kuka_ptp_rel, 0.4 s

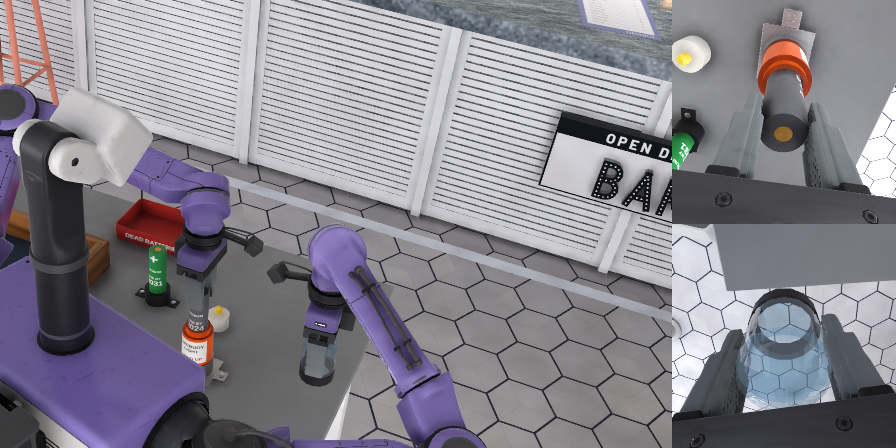R joints 81 51 120 123 -22 -148 -160, 395 -173 1040, 0 0 -100, 93 38 0, 56. L joints 126 36 66 117 89 92 -30, 407 89 1001, 0 0 -100, -96 -26 0, 33. Torso joints 719. Base. Camera -431 -626 1955, 72 40 -57, 56 -82 13

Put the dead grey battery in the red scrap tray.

R: PTP_REL {A1 0.09, A2 -0.17, A3 -0.12, A4 -0.15, A5 0.01, A6 -0.05, A7 0.07}
R: GRIP(45.7)
L: PTP_REL {A1 5.85, A2 2.77, A3 -1.33, A4 -7.13, A5 1.01, A6 9.06, A7 -13.46}
L: GRIP(23.2)
